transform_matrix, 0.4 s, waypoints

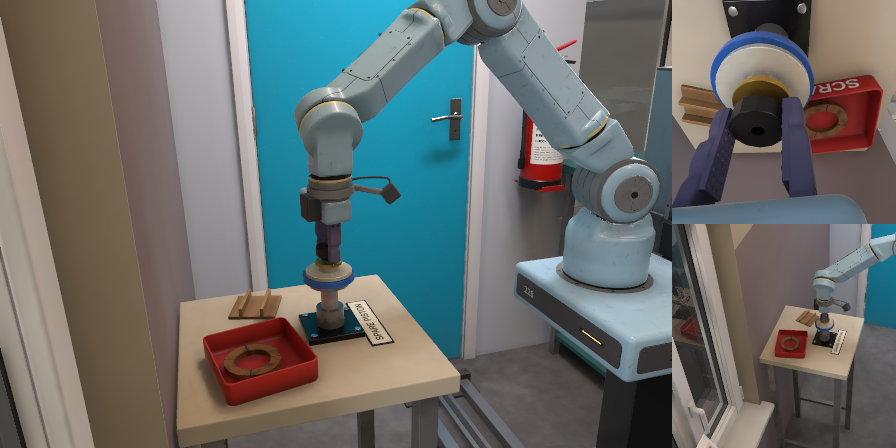R 600 55 138, 1 0 -100, -19 98 -1, 34. Camera 774 805 442, -22 -92 -32, -97 25 -4
matrix: -0.983 -0.186 0.006 0.600 -0.186 0.983 -0.005 0.055 -0.005 -0.006 -1.000 0.138; gripper: 0.034

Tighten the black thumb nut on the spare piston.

matrix: -0.735 0.678 0.006 0.616 0.678 0.735 0.005 0.051 -0.001 0.008 -1.000 0.138; gripper: 0.024
